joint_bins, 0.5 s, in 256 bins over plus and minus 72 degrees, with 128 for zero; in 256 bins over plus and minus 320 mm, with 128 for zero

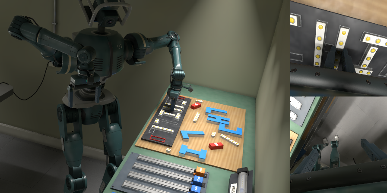R joints -30 133 38 110 -56 78 -138, 406 -264 288, 0 0 -100, 0 -100 0, 110. L joints 79 109 -110 135 -110 67 69, 210 412 41, -1 1 -100, 65 -76 -1, 17. Torso joints 450. Base. Camera 1643 -891 977, -72 55 -42, 56 82 12

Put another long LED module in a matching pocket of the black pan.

128 128 128 128 128 128 128 255 128 128 128 128 128 128 128 64 128 128 128 128
